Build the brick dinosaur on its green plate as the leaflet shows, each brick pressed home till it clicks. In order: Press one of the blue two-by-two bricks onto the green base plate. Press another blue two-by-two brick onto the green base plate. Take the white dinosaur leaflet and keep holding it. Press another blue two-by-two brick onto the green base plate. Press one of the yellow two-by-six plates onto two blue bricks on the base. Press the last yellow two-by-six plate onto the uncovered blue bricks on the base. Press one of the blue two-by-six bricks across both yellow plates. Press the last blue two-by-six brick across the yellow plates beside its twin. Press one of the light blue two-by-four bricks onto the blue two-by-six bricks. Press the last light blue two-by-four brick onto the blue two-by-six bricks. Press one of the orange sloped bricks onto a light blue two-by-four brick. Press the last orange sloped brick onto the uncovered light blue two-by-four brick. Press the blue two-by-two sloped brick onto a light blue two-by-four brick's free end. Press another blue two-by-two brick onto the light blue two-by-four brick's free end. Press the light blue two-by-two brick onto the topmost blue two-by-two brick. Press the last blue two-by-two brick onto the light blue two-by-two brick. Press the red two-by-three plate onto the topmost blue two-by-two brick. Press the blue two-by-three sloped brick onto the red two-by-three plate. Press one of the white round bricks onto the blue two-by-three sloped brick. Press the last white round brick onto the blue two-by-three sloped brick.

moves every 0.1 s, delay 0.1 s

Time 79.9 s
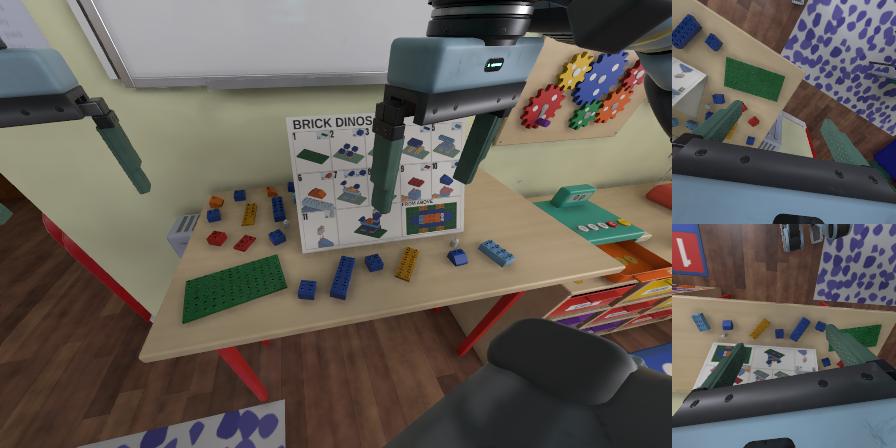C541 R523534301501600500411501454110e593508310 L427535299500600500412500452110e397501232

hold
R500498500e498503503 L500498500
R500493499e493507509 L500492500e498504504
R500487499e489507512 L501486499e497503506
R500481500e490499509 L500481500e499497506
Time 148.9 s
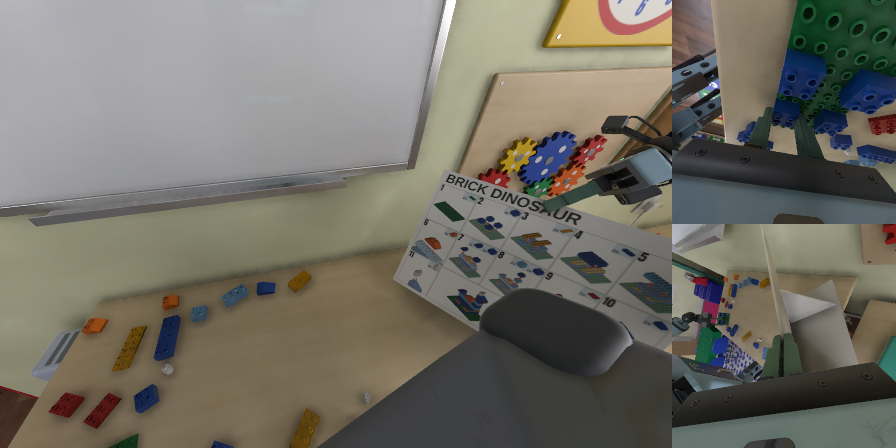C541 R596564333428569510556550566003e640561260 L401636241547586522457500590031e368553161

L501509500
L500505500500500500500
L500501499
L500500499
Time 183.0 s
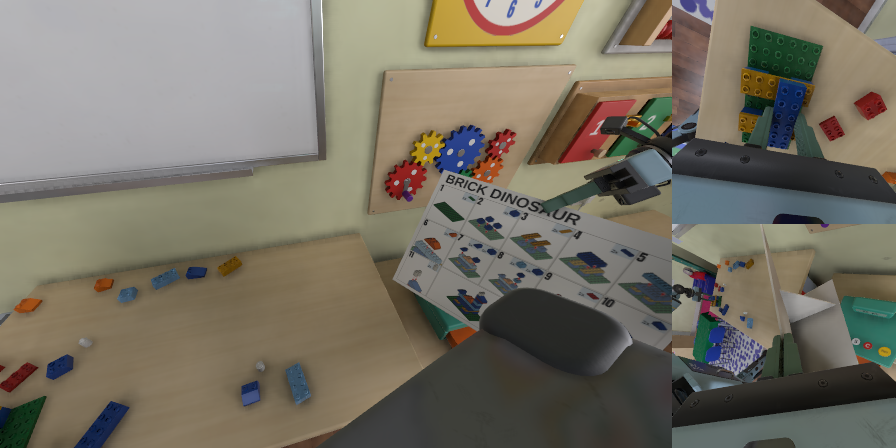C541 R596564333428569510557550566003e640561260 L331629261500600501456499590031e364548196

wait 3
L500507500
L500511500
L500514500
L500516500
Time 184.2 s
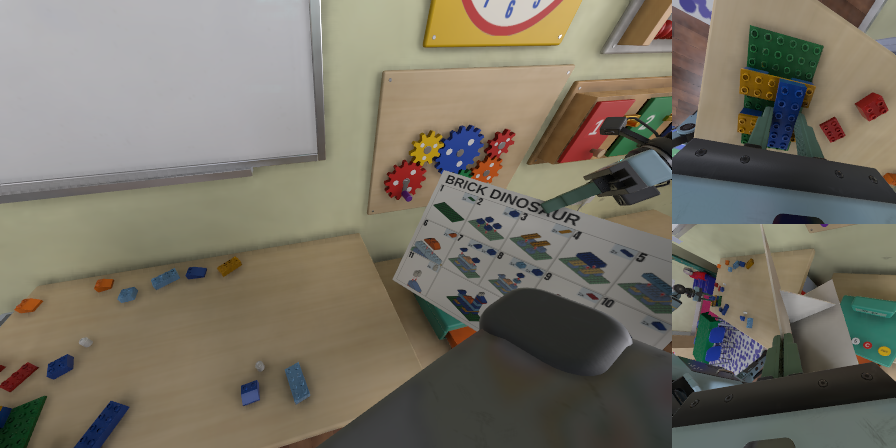C541 R596564333428569510556550566003e639562260 L331630261499600501456499590031e364549197

hold
hold
L500501500500500500513
hold
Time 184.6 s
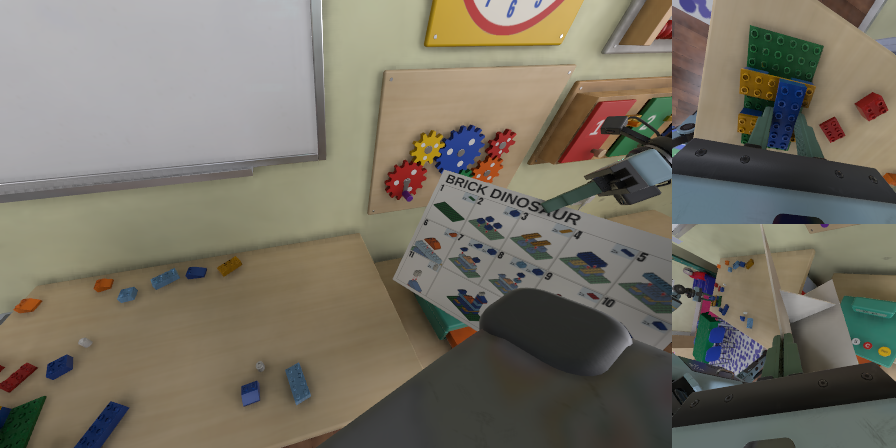C541 R596564333428569510556550566003e640561260 L331630261499600501456499590032e364549196

hold
hold
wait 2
L501490500
L504481500500502500500
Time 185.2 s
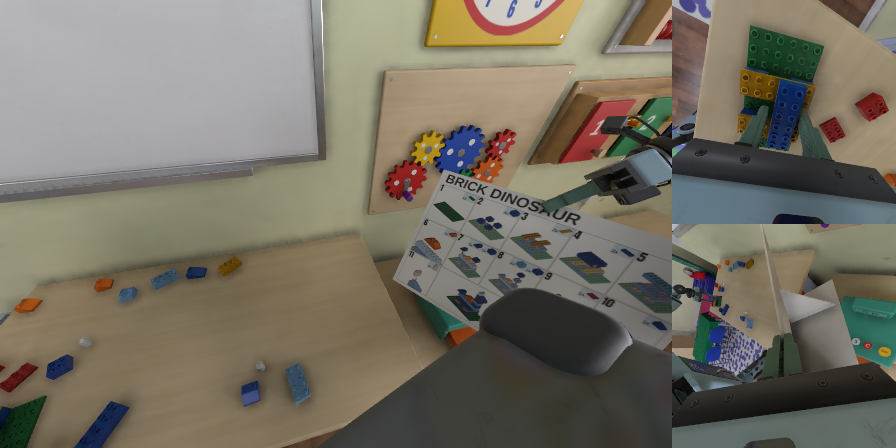C541 R596564333428569510556550566003e640561260 L331630261499600501456499590044e364549196

L514480501500505500500
L525486501500508500540
L536492502500512499540
L544497503500515499540
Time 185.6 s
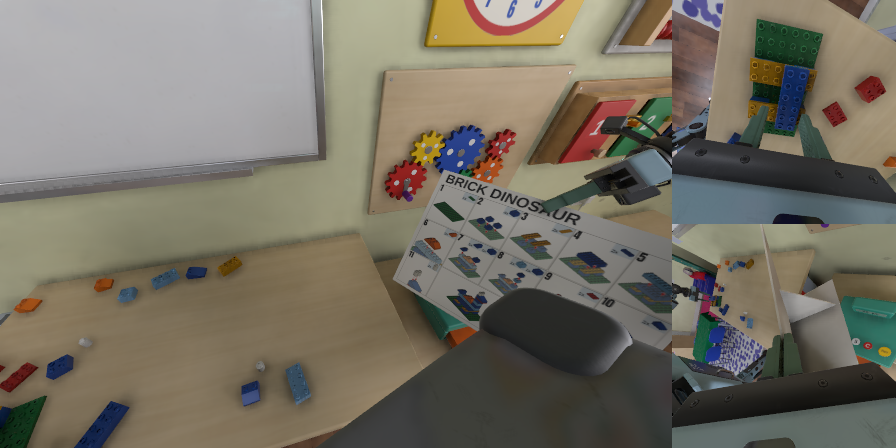C541 R596564333428569510556550566003e640561260 L337623261499600501462499593049e364546192

L549502502499516500540e500495495
L551504502499517500533
L550505503500517499500
L550507503500517499500
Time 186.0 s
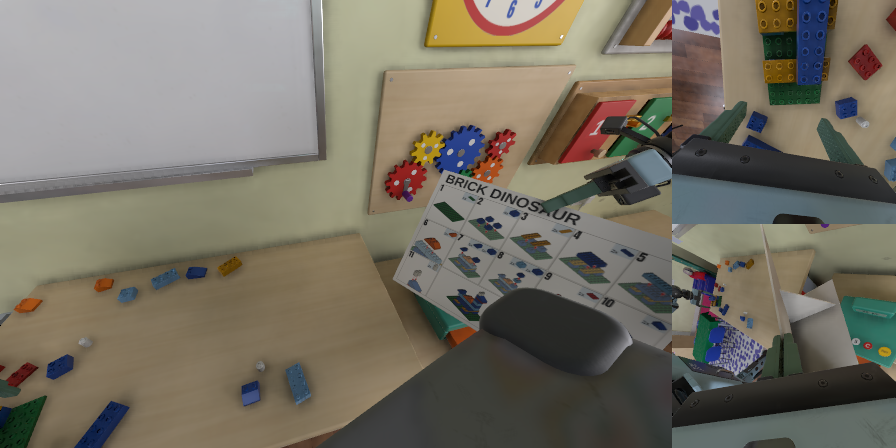C541 R596564333428569510556550566003e640561260 L357623263499600501485499599106e364544190

L549510503500516499500
L546511503499515500500
L539510502499513500500e501500515
L531508501500511500500e501499513
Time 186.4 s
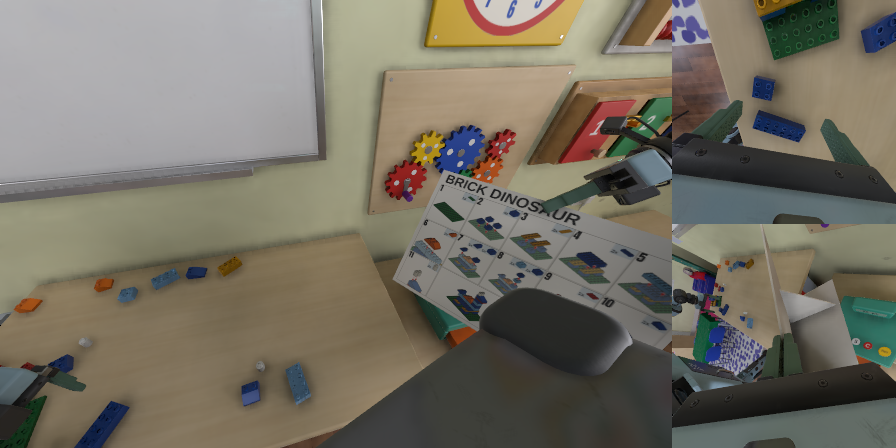C541 R596564333428569510557550566003e640561260 L378627264500600500509500600110e364546193

L521506501500507499500
L512504500500504499500
L505501500
hold
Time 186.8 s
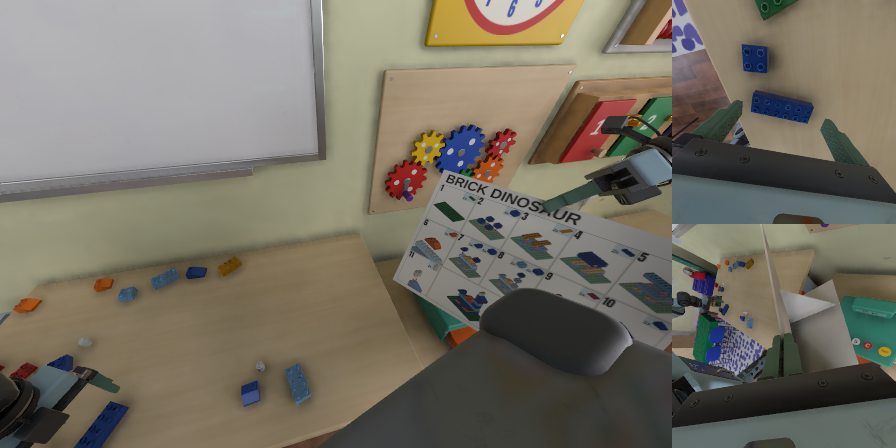C541 R596564333428569510557550566003e640561260 L388629264500600500521500598110e364545197

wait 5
L499500500
hold
hold
hold
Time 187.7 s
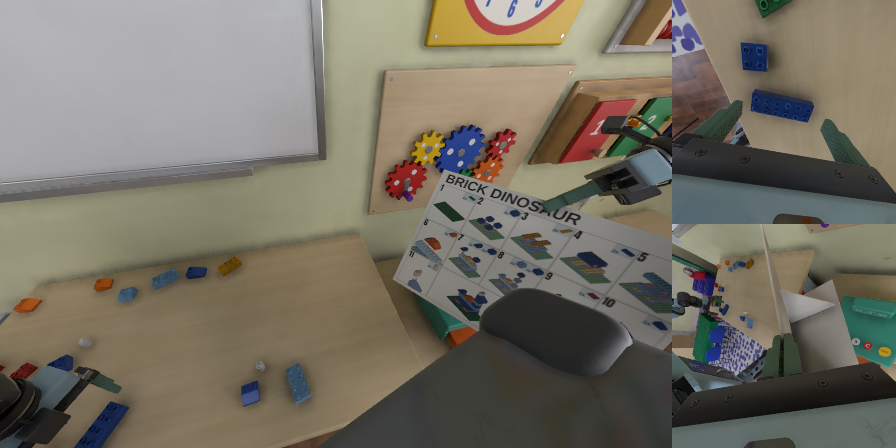C541 R596564333428569510557550566003e640561260 L388629264500600500521500598110e364545197

L499511498
L498521497
L499522498
L500516500
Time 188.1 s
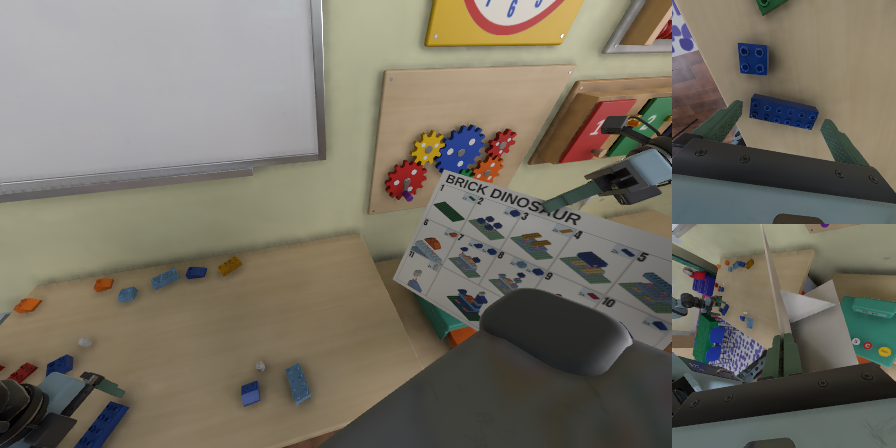C541 R596564333428569510557550566003e640561260 L388635264500600500521500598110e365547198

L500509500
hold
L500500500
L500500500500500500460
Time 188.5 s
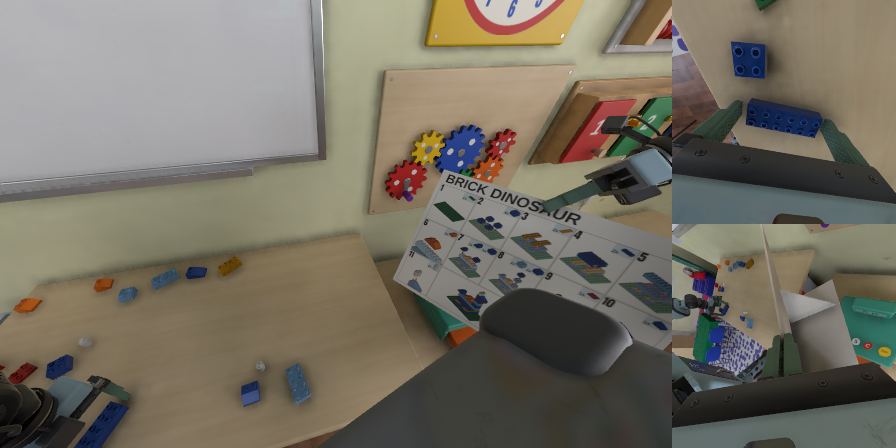C541 R596564333428569510557550566003e640561260 L388638264500600500521500598110e365549199

L500500500500500500460
L500500500500500500460
L500500500500500500460
L500500500500500500490
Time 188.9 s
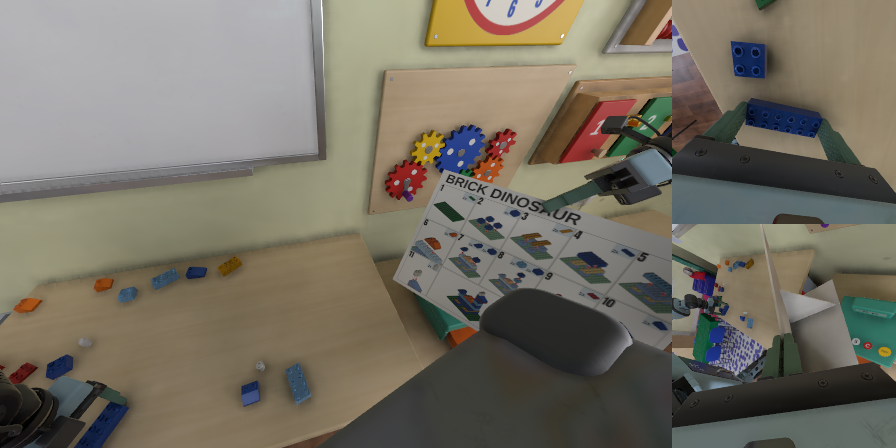C541 R596564333428569510557550566003e640561260 L388638264500600500521500598095e365549199

L500500500500500500490
L500500500500500500490
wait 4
L500489500
L498479499500501500500
L490474498500505500500
L482475497500509500500e499486488
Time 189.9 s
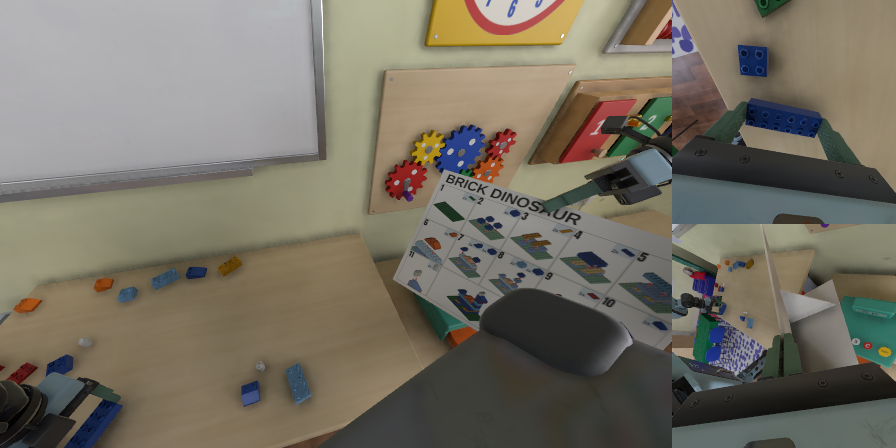C541 R596564333428569510556550566003e640561260 L387632263500600500523500597095e364548197

L473479496500512500500e499489485
L467485494500515500500
L464490493500517500500
L463490493500518500500
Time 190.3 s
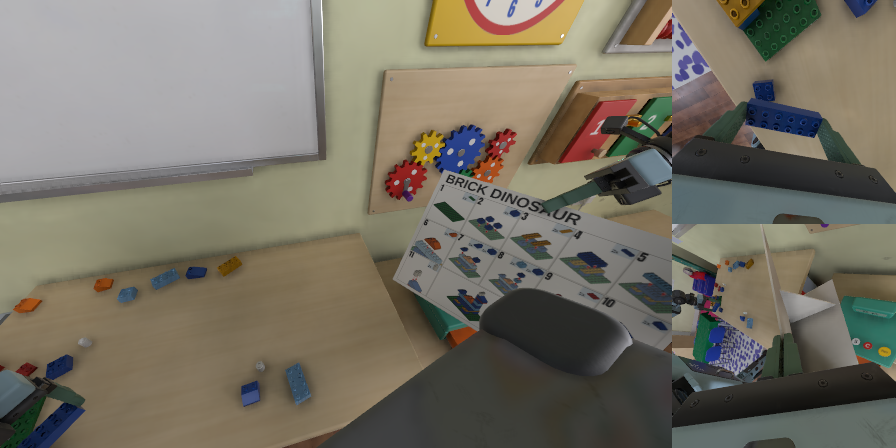C541 R596564333428569510556550566003e640561260 L377625262500600500539500592095e364544191

L463492493500518500500
L463493493500518501500
L463495493500518501500
L464497494500518500500
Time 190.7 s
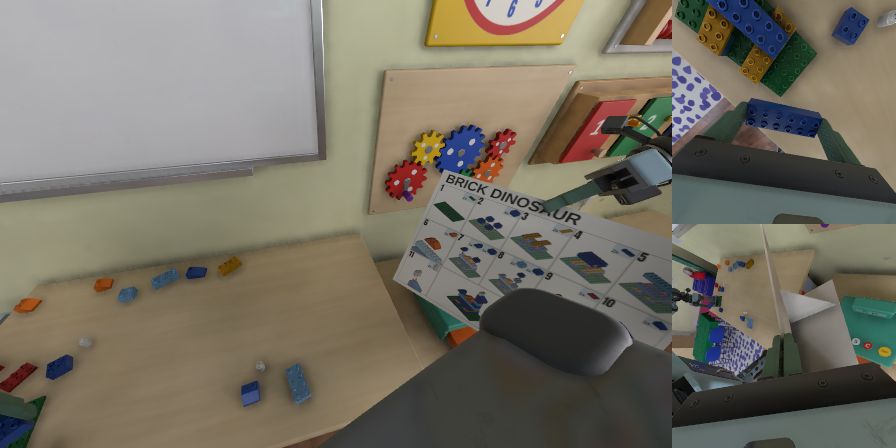C541 R596564333428569510557550566003e640561260 L359621258500600500564500577095e364544185

L464499493500518500500e500498499
L464499493500518500500e500499501
L465499494501517501500e500500501
L470502495500515500500
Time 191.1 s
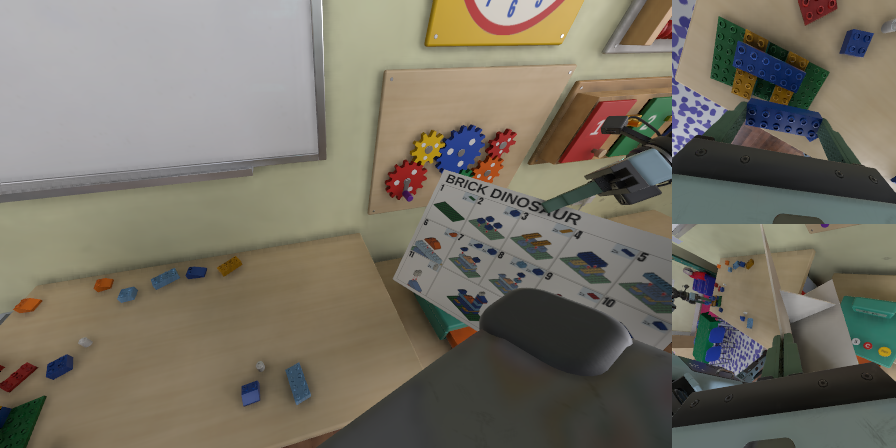C541 R596564333428569510556550566003e640561260 L344620255500600500582500557095e364544185

L477504496500511500500
L485505497500508501500
L492503498
hold
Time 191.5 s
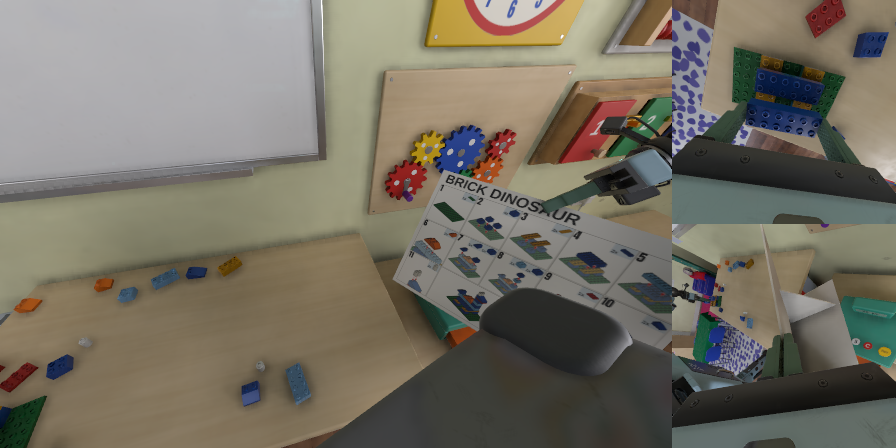C541 R596564333428569510557550566003e640561260 L335622254500600500589500545095e364545186

hold
hold
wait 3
L501502502
L501506503499500499500
